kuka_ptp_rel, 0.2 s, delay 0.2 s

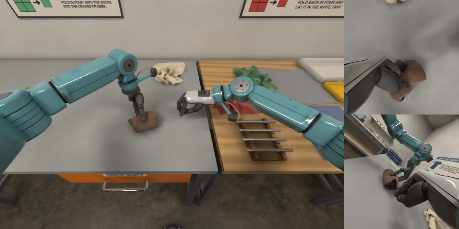R joints 69 35 -69 81 118 -43 -63, 548 -40 890, 8 45 -89, 15 88 46, 0, tips 12 44 122, 24 47 125, 4 52 127. L joints 83 21 -75 67 76 -93 68, 539 116 870, -60 -27 -75, -69 -30 66, 7, tips 16 -35 124, 19 -58 125, 3 -56 125. Torso joints 264. Base. Head 0 49. Camera 163 0 1316, 66 0 -75, 0 -100 0

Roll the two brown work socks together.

L: PTP_REL {A1 0.12, A2 -1.74, A3 0.34, A4 -4.92, A5 0.80, A6 -0.34, A7 -3.29}
L: GRIP(0.0)
